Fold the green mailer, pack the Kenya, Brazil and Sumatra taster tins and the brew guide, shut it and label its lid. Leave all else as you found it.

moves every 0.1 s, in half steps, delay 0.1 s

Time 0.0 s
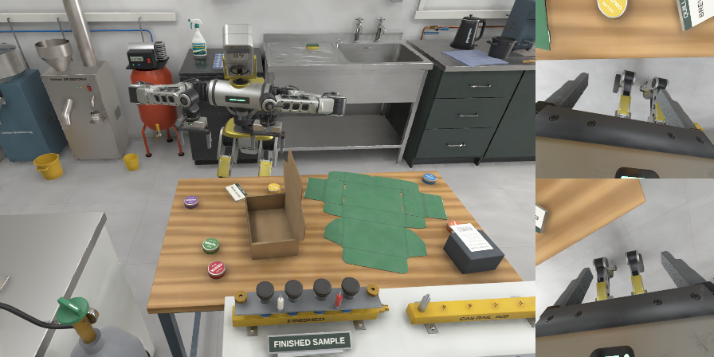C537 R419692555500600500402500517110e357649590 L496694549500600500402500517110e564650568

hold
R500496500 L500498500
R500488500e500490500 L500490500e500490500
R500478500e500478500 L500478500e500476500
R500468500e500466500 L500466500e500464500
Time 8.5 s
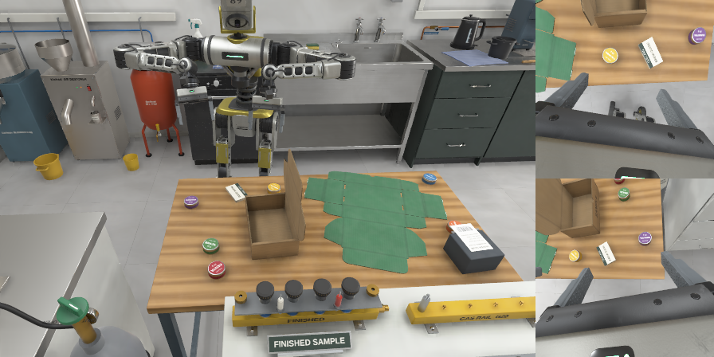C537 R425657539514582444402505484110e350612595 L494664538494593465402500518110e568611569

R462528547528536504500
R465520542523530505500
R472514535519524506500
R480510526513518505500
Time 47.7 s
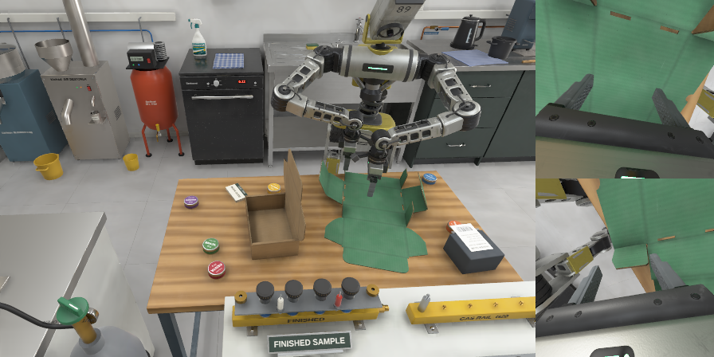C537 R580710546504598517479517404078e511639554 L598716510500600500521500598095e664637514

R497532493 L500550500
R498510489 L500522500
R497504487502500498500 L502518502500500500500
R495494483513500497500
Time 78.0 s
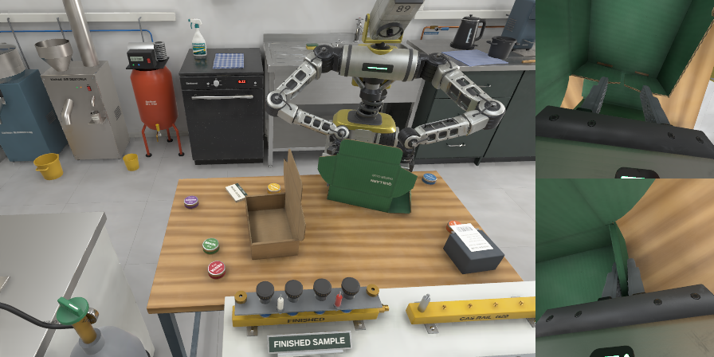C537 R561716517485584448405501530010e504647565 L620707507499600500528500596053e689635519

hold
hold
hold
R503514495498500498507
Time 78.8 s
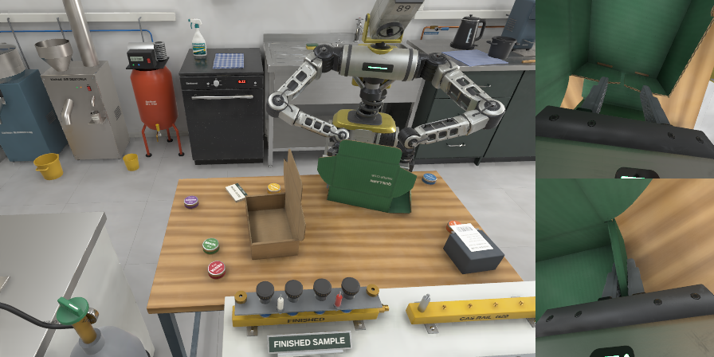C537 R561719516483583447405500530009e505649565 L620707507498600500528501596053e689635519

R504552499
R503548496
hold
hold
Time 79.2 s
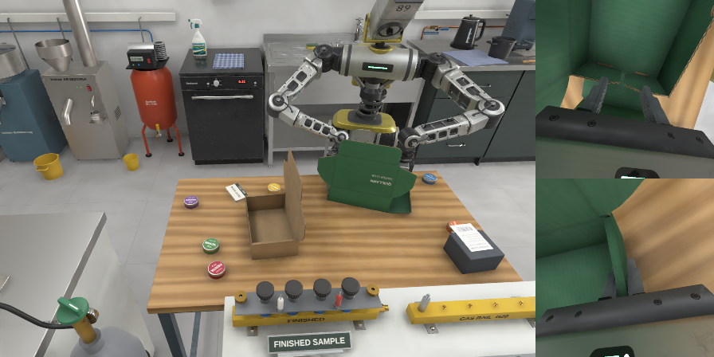C537 R561721517484585450405500530009e505650565 L620707507498600500528501596053e689635519

R498540498496500501510
R496536497496500501503 L508520500
R496528497 L508482500e505480497
R495520497 L511440498500492500500
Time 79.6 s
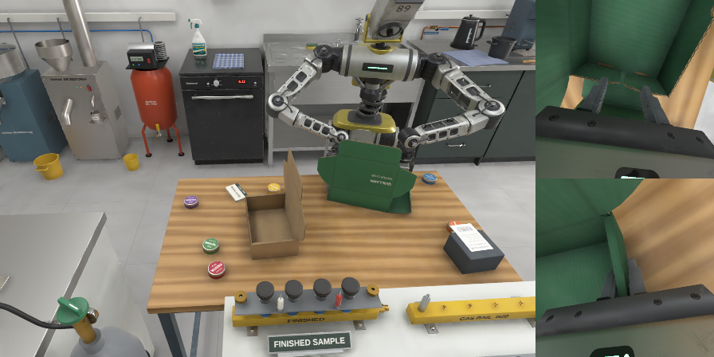C537 R561721517485586451405501530012e505650565 L620706507499600501528500596054e690634519

R493518496 L514418501494464507500
L525426507493436515500
L530448504496420518500
L527468496502416519500
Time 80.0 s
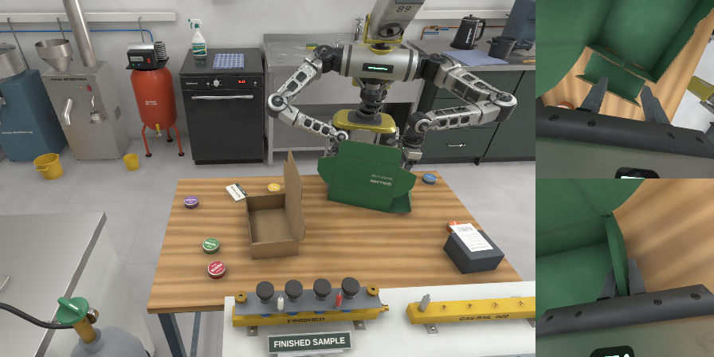C537 R561720517485585450404501530012e505650566 L625690508491599495488504599054e701628523

L522488484508416518500
L518502473514418519500
L513508466516418520500e530504523
L513510466516416520500e528504522
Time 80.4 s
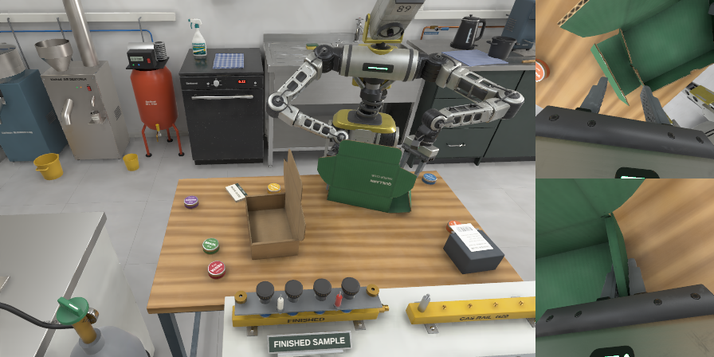C537 R561720517485585449404501530012e505650566 L629689503480598494433491574054e708629529

L513508466514416519500e524506521
L515508468514424519500e522506521
L509506477510452512500
L502504490503482505500
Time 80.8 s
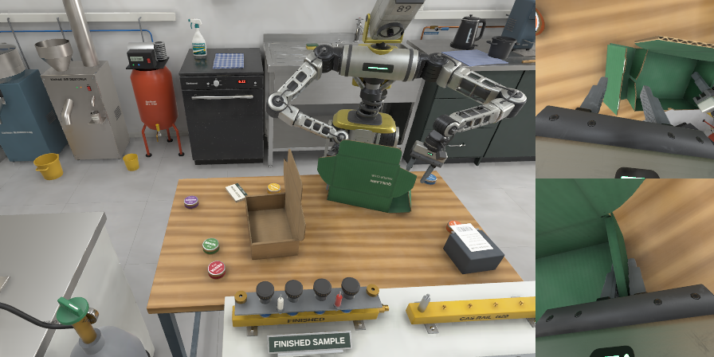C537 R561720517485585449404500530012e505650566 L632690498472596491408476530054e713630532

hold
hold
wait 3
L499504496
hold
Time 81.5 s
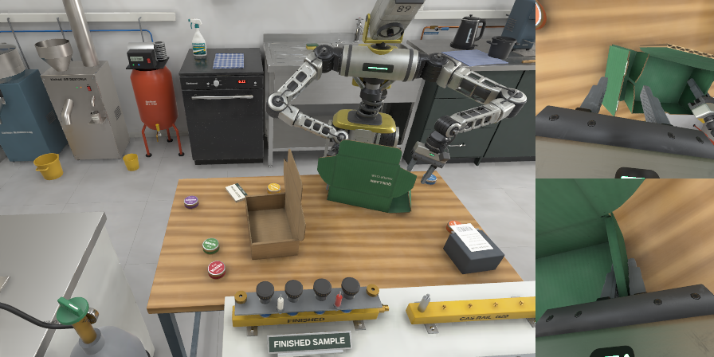C537 R561720517485585449404501530012e505650566 L632690498472595490408475529054e713630532

hold
hold
R496522497 L491528502500500500540
L485552505500500500540
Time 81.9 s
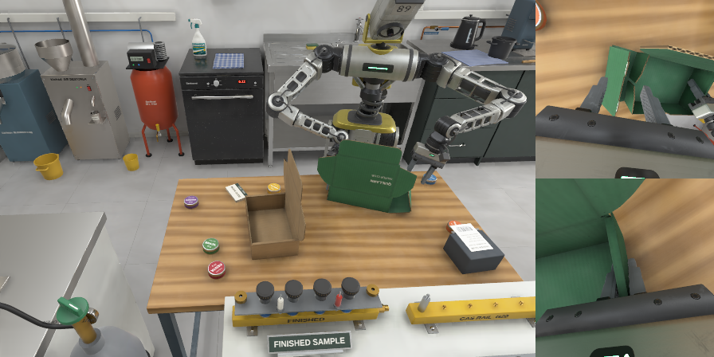C537 R561720517485585449405500530012e505650565 L631693498471595490408475529054e712631532

R498522498 L483564505500500500540
Re507506497 L483564503500500500521
L481574504
L481578502
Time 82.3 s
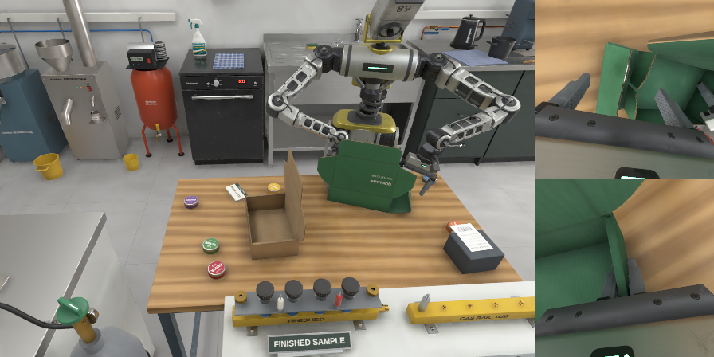C537 R561720517485585450404501530012e505649565 L627707499471595491408475530105e708637531

L485568503
L487548501
L487522503
L485502503
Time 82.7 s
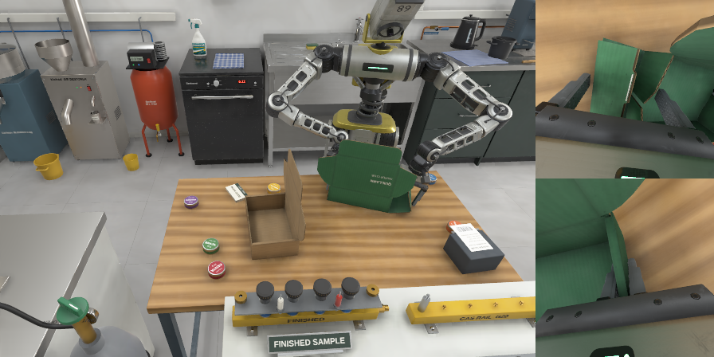C537 R561721517485585450404501529012e505649565 L625717500472595490408475530105e704643530

L481484502496498507500
L480470498488496516500e517490508
L478462499485492523500
L474460499483490525500
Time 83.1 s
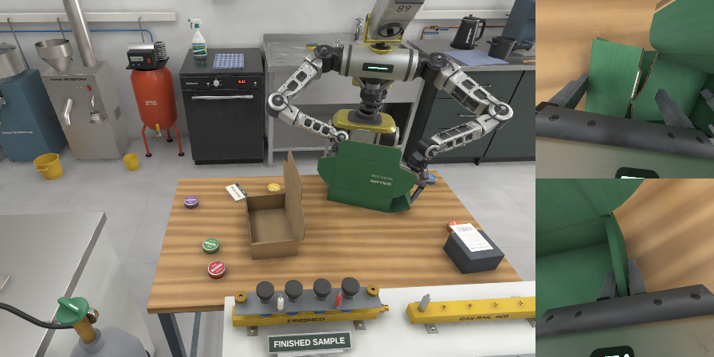C537 R561721517485585450404501529012e505649565 L621711500463591483409469528105e707642531

L472462498480490526500
L469464500478490528500
L472472498478488526500
L476482497481488521500
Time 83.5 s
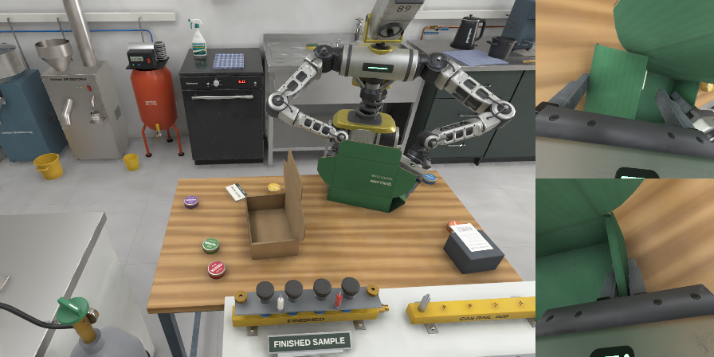C537 R561721517485585450404501529012e505649565 L615704500449579466414456527105e711644537

L486490497489492512500
hold
L496500497500500502500
hold
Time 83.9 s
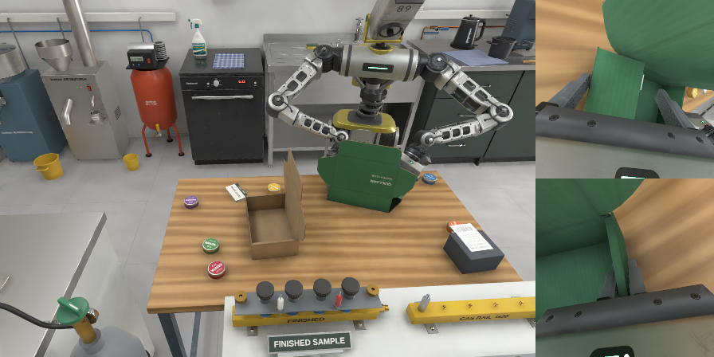C537 R561721517485585450404501529012e505649565 L613702500446574460416453526105e711646538

L498502498
L498502498500500500460
L498504498500500500460
L498506498500502502472
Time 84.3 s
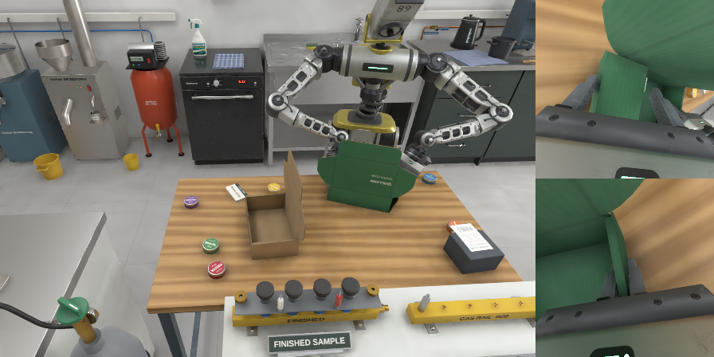C537 R561721517485585450404501529012e505649565 L613702500446574460416453526065e711647538

L498508498
L498514500502500502500
L496522499503500505500
L496528499503500505500
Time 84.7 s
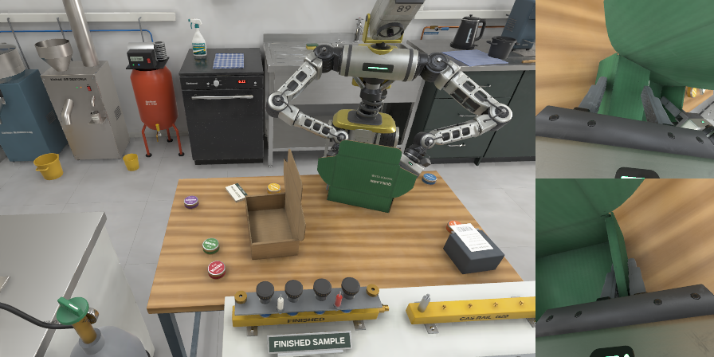C537 R561721517485585450404501529012e505649565 L613705500444573460417451526056e711648539

L498532500
L498536500500500498500
L496540499498500491500
L496540499495500483500
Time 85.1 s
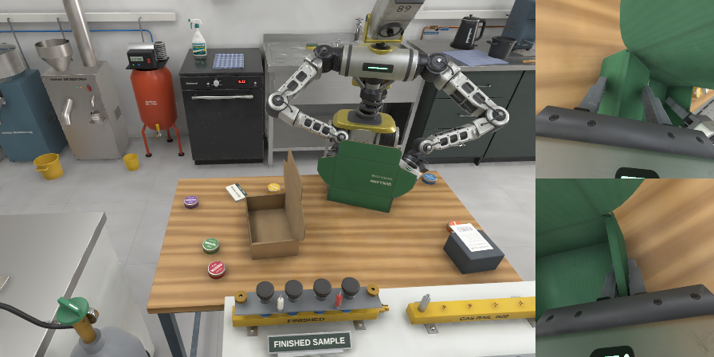C537 R561721517485585450404501529012e505649565 L612711500445574460416452527056e709651540

L494534501493500474500e467518483
L494526501493500474500e467514481
L496514499497500487497e480506488
Le493504496
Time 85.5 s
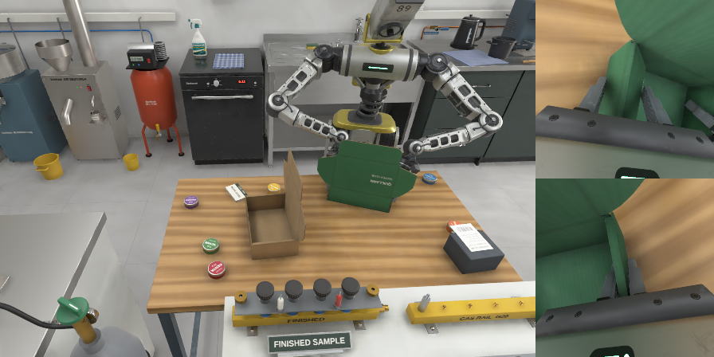C537 R561721517485585450404501529012e505649565 L612716501458579456410468528054e704654537

hold
hold
hold
L496502499500500500500
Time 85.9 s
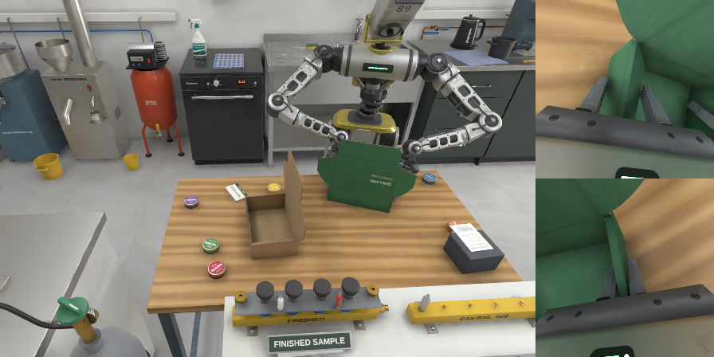C537 R561721517485585450404501529012e505649565 L612716501458579456410467528054e704654537

L496502499500500500503
hold
hold
L508504493496502481490
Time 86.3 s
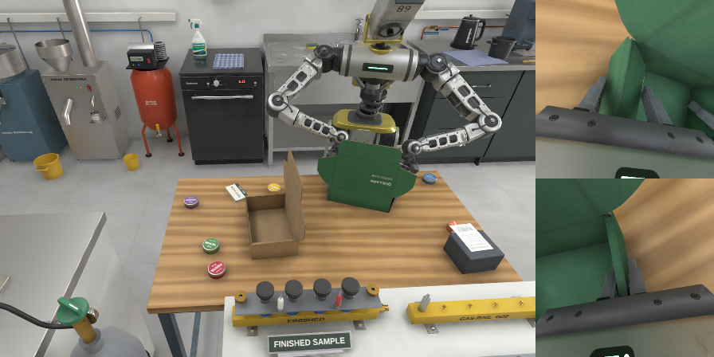C537 R561721517485585450404501529012e505649565 L612716501458579456410468528058e704654537

L516508491490502461490
L519502490486502458490
L520498490487500465460
R496520497495502503500 L514494491494500480468
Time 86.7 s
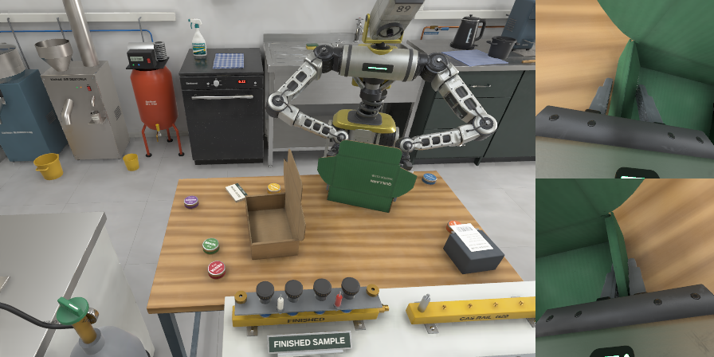C537 R561721517485585450404501529012e505649565 L616717499480584449405496531017e697655532

L503490495498500498500
hold
L498494498
hold
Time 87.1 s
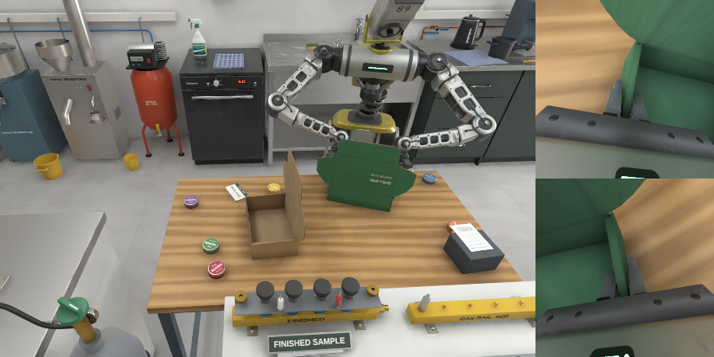C537 R561721517485585450404501529012e504649565 L616716499482584448405498531011e697655532

L498496498
hold
hold
L498514500502502502505
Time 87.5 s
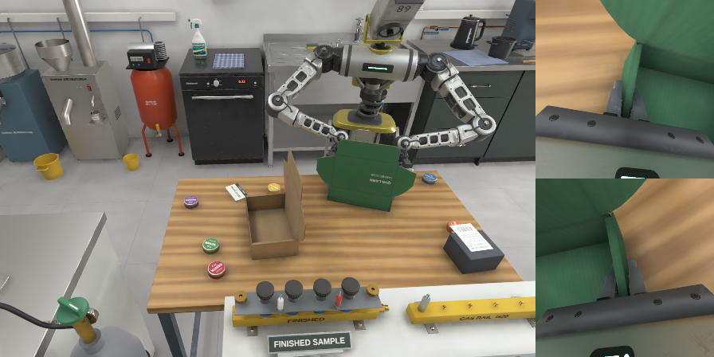C537 R561720517485585450404501529012e504649565 L616716499483584448405499530010e696655532

L498528500500502500500
L498538502e491510502
L500544502500500498500
L499554504
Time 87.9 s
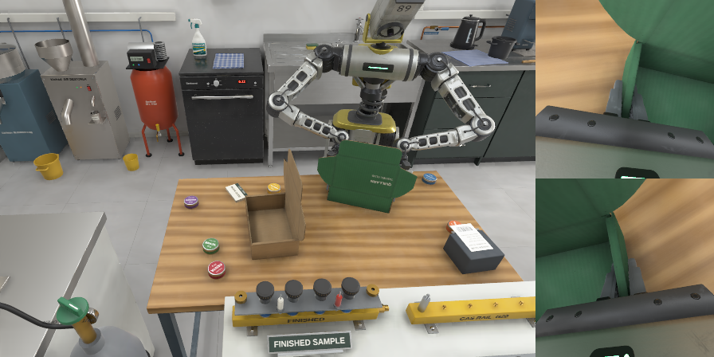C537 R561720516485585449404501530013e505649565 L617719498483582446405500531009e696656532

L499556504
L497554504
hold
hold
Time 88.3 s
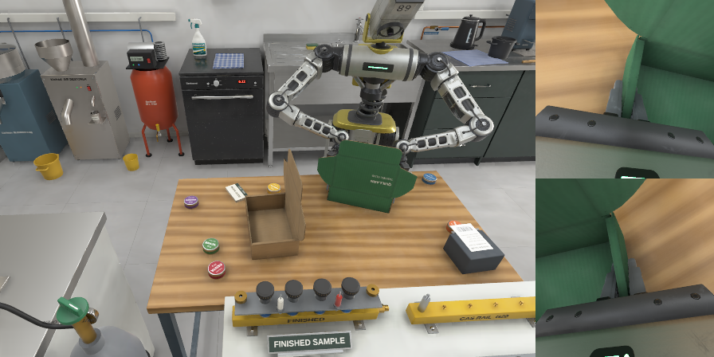C537 R561720516485585449404500530013e505649565 L617720498484584448405500530010e695656532

R496522499496502501537 L498546502502500500540
hold
L498544500498500502500
hold
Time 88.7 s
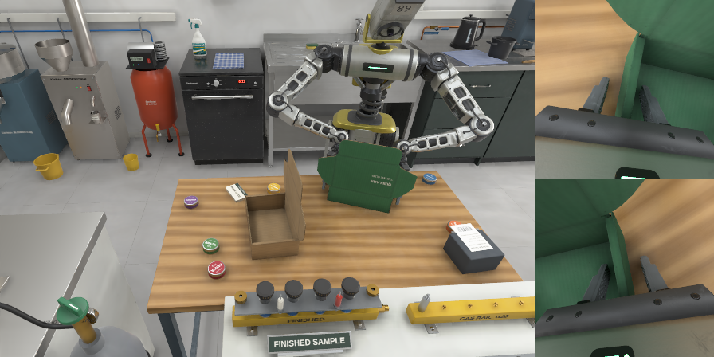C537 R561720516485585449405501530050e505649565 L616721499482585451405499531050e695656532

R497496504497500504500 L502518502496498499500
R498452512500502502500 L504474509496498497500
R503408517500502500500e482462496 L505426515496498497500e512474490
R504386521502502498500e481448492 L506392518498498500500e515456485
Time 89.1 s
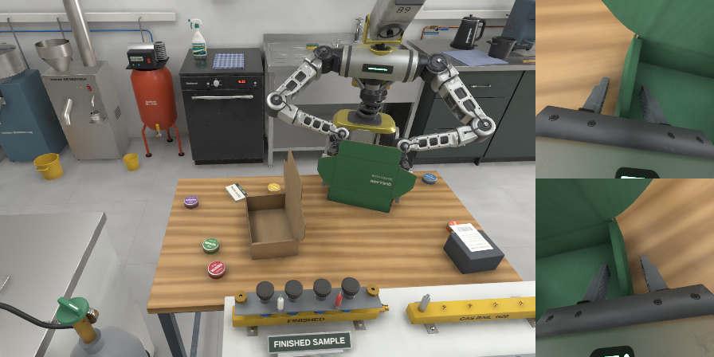C537 R561711519485586451405500530050e502645565 L616714501483586452405499531050e697653531

R496392511513496497500e476438497 L511390517504496499500e514452482
R481402494528486494500e466426507 L514392513511494496500
R478424489528482494500e471436510 L518392512518490494500
R489462494515490495500 L522394513522488492500
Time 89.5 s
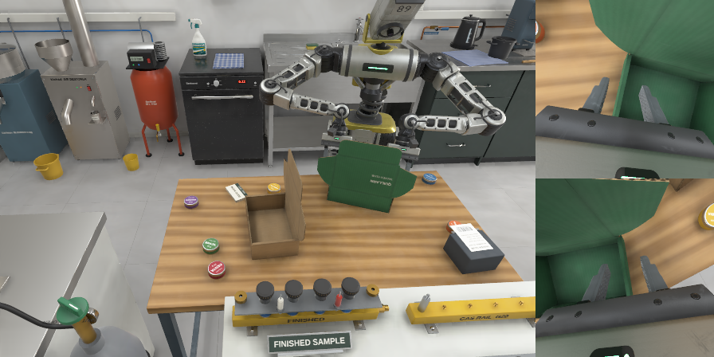C537 R559690519491593463403500523050e496631565 L619690504487589457404499527050e698643526

R498492498 L520418510520488494500
L511460504511494496500
hold
hold
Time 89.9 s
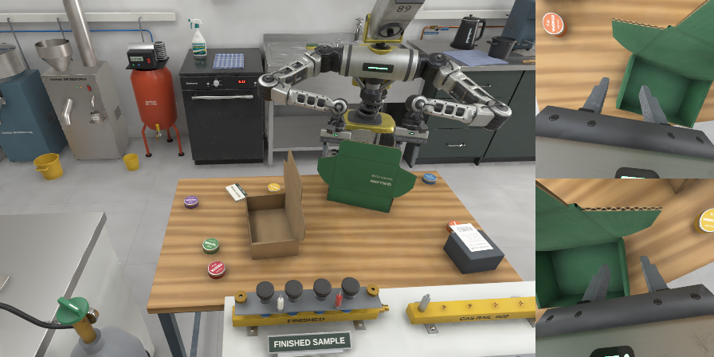C537 R558689519492593465402500522050e496630566 L622679505492593465402500522050e698638524

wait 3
R500502502
hold
R500500502
hold
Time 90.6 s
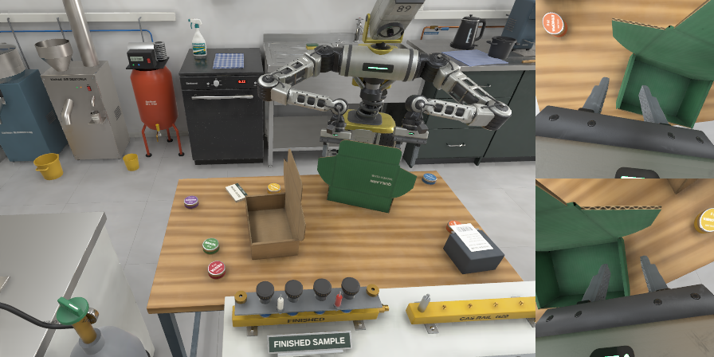C537 R558689519492593465402500522050e496631566 L622679505492593465402500522050e698638524

hold
hold
B499500496
B498500488
B496500479
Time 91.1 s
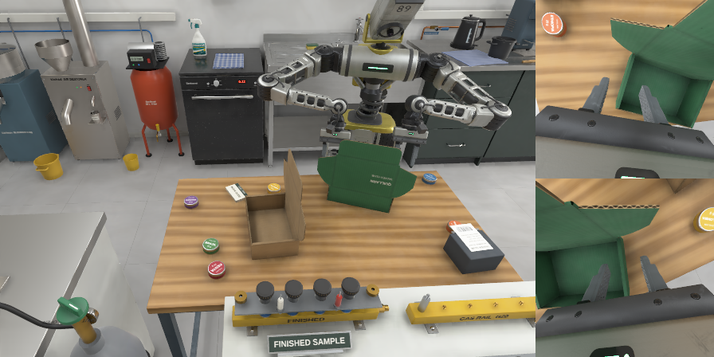C537 R557689520492593465403500523050e495631568 L621679505491593465403500524050e697638523

L498500502 B494500471
B492500463
R500500502 B491500455
B490501447
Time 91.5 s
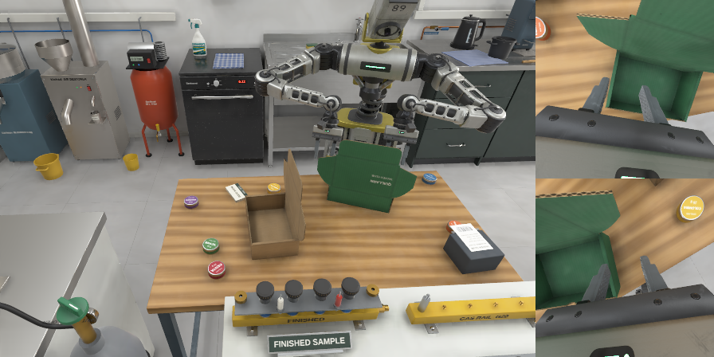C537 R549689530488593466406500533050e492631583 L610679508488593466406500534050e687638518

B489501441
B488501435
R500502502 B486501430
L498500500 B485501425
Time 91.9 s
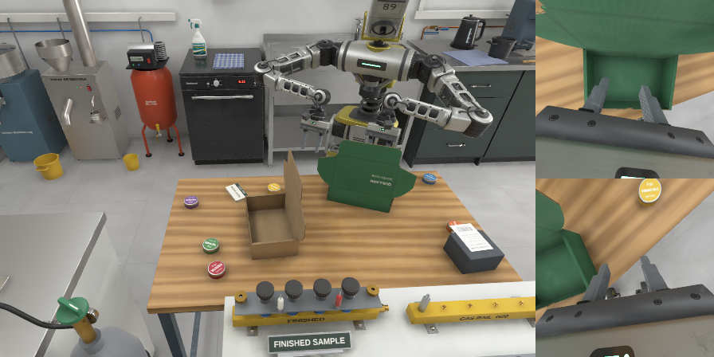C537 R536689548482593469414500551050e491631611 L592679515482593469414500551050e670638510

B485501422
B485501419
B484501417
B484501416
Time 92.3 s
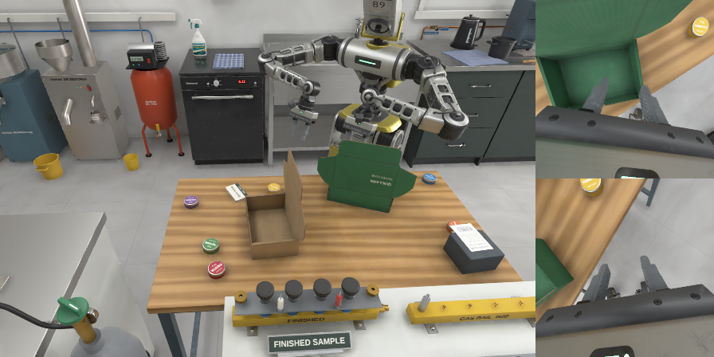C537 R525689574475593474428500570050e497631647 L572679528475593474429500570050e646638505

B484501417
B484501418
B484502419
B485502422
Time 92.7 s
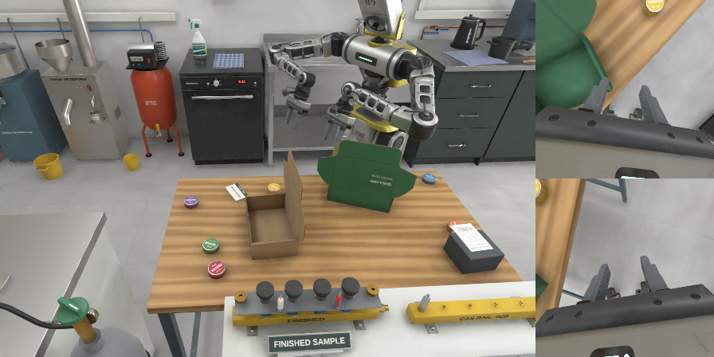C537 R521689603470593481448500585050e512631680 L555679547469593481448500585050e622638506

B486501426
B487500431
B488500435
B489501441
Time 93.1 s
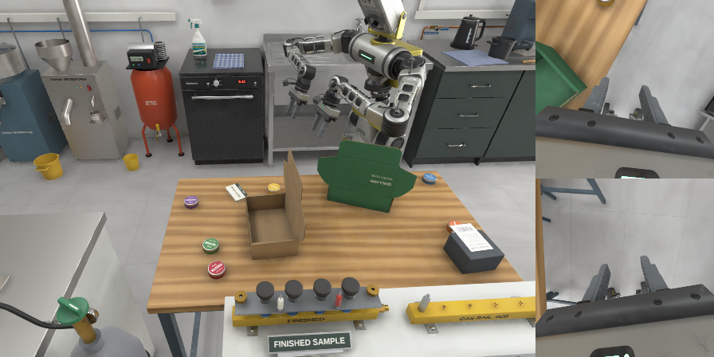C537 R524689627466593488467500594050e530631705 L545679566466593488467500594050e601638512

B490501448
B491501456
B493500463
R498500498 L502500498 B494500471
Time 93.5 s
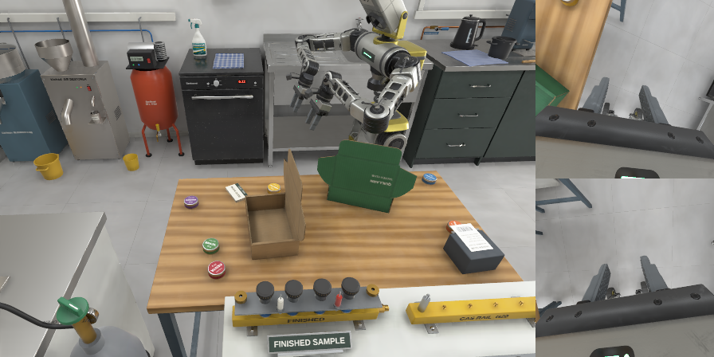C537 R528689643465593493480500598050e545631718 L541679579464593493480500598050e589638517

R498500498 B496500480
B498500489
hold
B505500500
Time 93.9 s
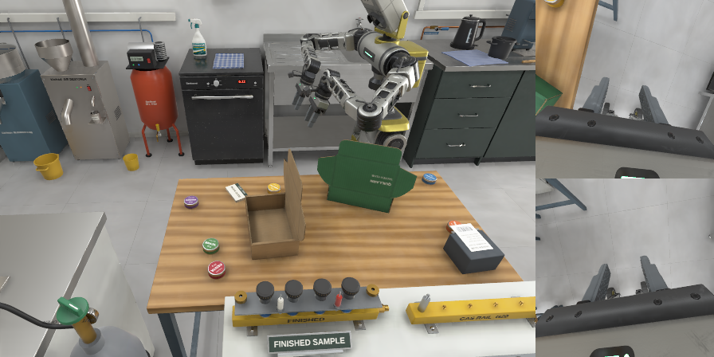C537 R529689647465593494484500599050e550631722 L540679583464593494484500599050e586638519

B511500501
B518500500
B524500500
B530500500
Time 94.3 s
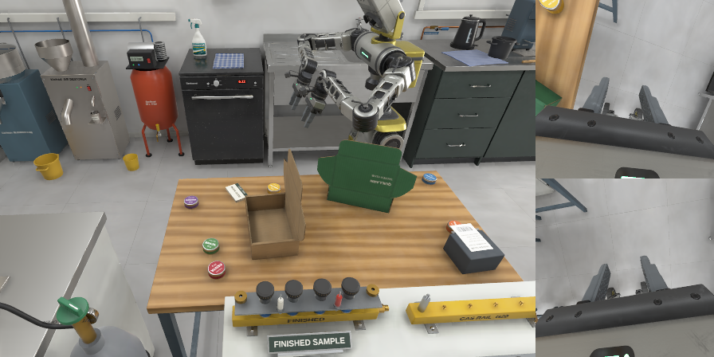C537 R523689646465593494484500599050e543631721 L533679581464593494484500599050e579638518

B536500501
B542500501
B548500501
B552500501
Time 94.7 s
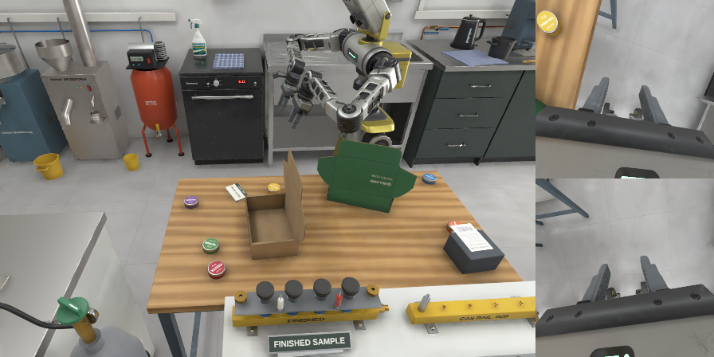C537 R505689642465593494484500599050e525631718 L516679578464593494484500599050e562638515

B556500501
B560500502
B564500502
B568500501
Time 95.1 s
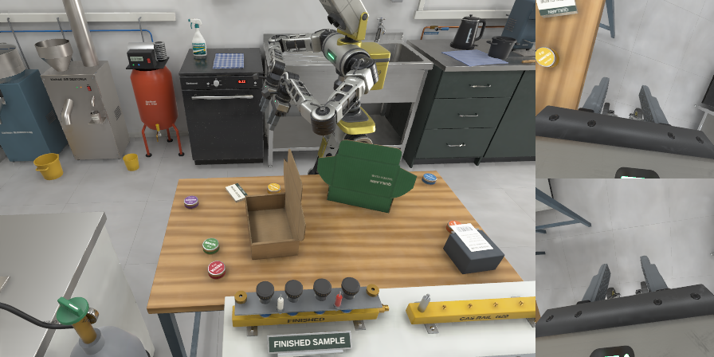C537 R480689638465593494483500599050e499631713 L491679573464593494483500599050e538638510

B570500501
B572500502
B573500502
B574500502
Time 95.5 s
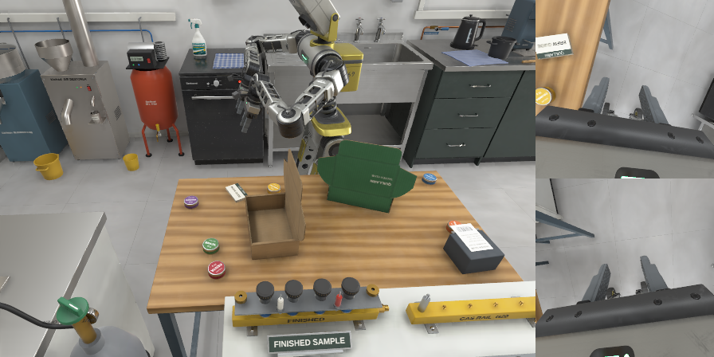C537 R450689632465593494483500599050e469631707 L461679568464593494483500599050e508638505

B574500501
B574500501
B574500502
B572501502
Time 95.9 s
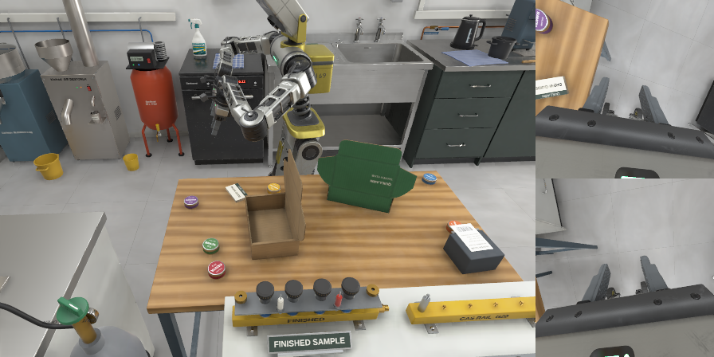C537 R418689626465593494482500598050e437631701 L430679562464593494482500598050e477638499

B570501502
B567500501
B564500501
R500500500 L500500500 B560500501
